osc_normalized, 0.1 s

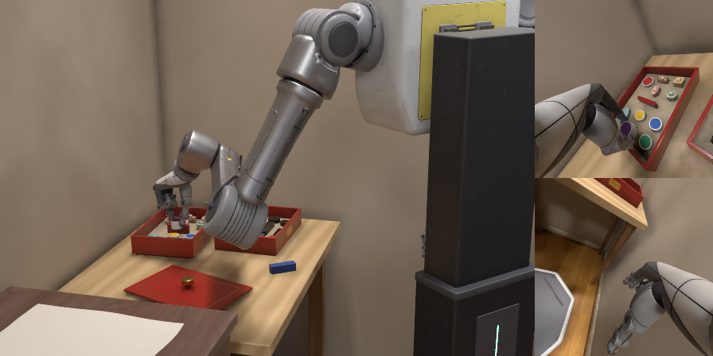R 224 -245 766, -12 -6 -99, 93 35 -13, 104, tips 9 -10 133, 25 112 135, 7 113 135, -11 113 131. L 535 380 894, 2 0 -100, -95 -32 -2, 15, tips 15 -27 134, 17 -67 136, 7 -49 68, -11 -46 60. Base. Camera -1106 1040 1519, 83 -47 -29, -50 -87 -2

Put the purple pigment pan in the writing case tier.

[0.000, 0.000, 0.000, 0.000, 0.000, 0.000, -1.00, 0.000, 0.000, 0.000, 0.000, 0.000, 0.000, 0.000, 0.000, 0.000, 0.000, 0.000, 0.000, 0.029, 0.030, -0.019, 0.000, 0.000, 0.000, 1.00, 0.000, 0.000, 0.000, 0.000, 0.000, 0.000, 0.000, 0.000, 0.000, 0.000, 0.000, 0.000, 0.000, 0.000, 0.000]
